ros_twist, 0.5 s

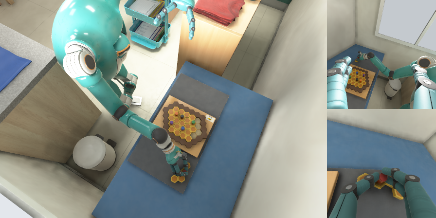R 581 -563 64, 62 -50 -61, -36 -87 34, 6, tips 0 -12 145, 12 9 145, -12 14 147. L 425 -73 460, -16 -94 -29, -98 11 19, 126, tips 0 75 145, 12 -74 147, -12 -74 147. Base. Camera 491 -636 1017, -7 36 -93, 98 19 0

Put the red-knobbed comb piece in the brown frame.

right_twist: {linear: {x: 0.025, y: 0.144, z: 0.101}, angular: {x: -0.02, y: 0.01, z: 0.29}}
right_gripper: {position: 0.000}
right_thumb: {thumb_x: 0.000, thumb_y: 0.000, thumb_z: 0.000}
right_index: {index_x: 0.000, index_y: 0.000, index_z: 0.000}
right_middle: {middle_x: 0.000, middle_y: 0.000, middle_z: 0.000}
left_twist: {linear: {x: 0.000, y: 0.000, z: 0.000}, angular: {x: 0.00, y: 0.00, z: 0.00}}
left_gripper: {position: 0.126}
left_thumb: {thumb_x: 0.000, thumb_y: 0.000, thumb_z: 0.000}
left_index: {index_x: 0.000, index_y: 0.000, index_z: 0.000}
left_middle: {middle_x: 0.000, middle_y: 0.000, middle_z: 0.000}
cmd_vel: {linear: {x: 0.000, y: 0.000}, angular: {z: 0.000}}
